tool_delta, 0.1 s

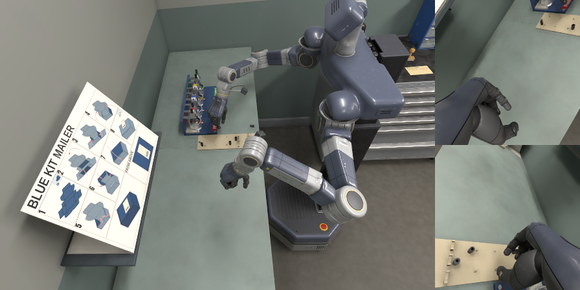R -70 963 930, 0 100 0, -50 0 -87, 11, tips 15 29 124, 15 65 125, 7 44 74, -10 40 66, -22 39 60. L 2 833 508, 24 96 -11, 87 -26 -42, 12, tips 15 -27 124, 15 -65 125, 7 -43 74, -10 -40 66, -22 -39 60. Base. Camera 1074, -7 77 64, 100 9 0

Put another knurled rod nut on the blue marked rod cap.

R538513532500500494501t500500500i500501500m500500499r500500500l500500500 L500500500500500500499t500500500i499500500m500500500r500500500l500500500
